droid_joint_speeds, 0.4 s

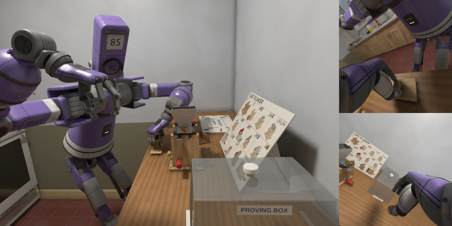R joints 124 78 -51 102 98 -81 2, 491 -341 319, 19 9 -98, 89 42 21, 40, tips 15 19 124, 23 74 125, 6 74 125, -10 40 66. L joints 118 54 -97 131 111 -59 -52, 311 76 33, 1 1 -100, 49 87 1, 7, tips 15 -31 124, 16 -61 125, 6 -44 69, -10 -40 61. Torso joints 372. Base. Camera 911 -657 437, -55 79 -25, 83 56 -6

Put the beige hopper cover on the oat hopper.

[0.00, 0.00, 0.00, 0.00, 0.00, 0.00, 0.00, 0.58, 0.000, 0.000, 0.000, 0.000, 0.000, 0.000, 0.000, 0.000, 0.000, 0.000, 0.000, 0.000, 0.09, 0.01, 0.11, 0.02, 0.13, -0.10, 0.05, 1.00, 0.000, 0.000, 0.000, 0.000, 0.000, 0.000, 0.000, 0.000, -0.009, 0.000, -0.003, -0.008, 0.000, 0.000, 0.000, 0.000]
